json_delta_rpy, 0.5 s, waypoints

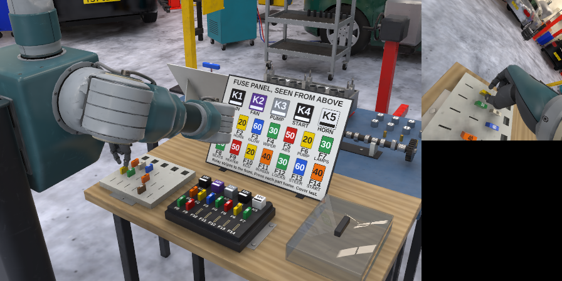R 422 281 914, 0 0 -100, 1 100 0, 5, tips 15 32 124, 16 61 126, 6 43 74, -10 40 66, -22 40 59. Base. Camera -364 -674 1610, 70 53 -47, 59 -81 -4

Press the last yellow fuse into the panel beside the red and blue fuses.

{"arm": {"position": {"x": 0.6, "y": -0.1, "z": -16.4}, "rotation": {"roll": 0.3, "pitch": -0.3, "yaw": 0.0}, "grip": 0.06, "thumb": {"thumb_x": 0.1, "thumb_y": -0.2, "thumb_z": 0.1}, "index": {"index_x": -0.2, "index_y": 0.6, "index_z": -0.7}, "middle": {"middle_x": 0.0, "middle_y": -0.1, "middle_z": 0.0}, "ring": {"ring_x": -0.1, "ring_y": -0.3, "ring_z": -0.2}, "little": {"little_x": 0.2, "little_y": 0.0, "little_z": 0.1}}, "base": {"forward": 0.0, "left": -0.1, "turn_left": 0.0}}
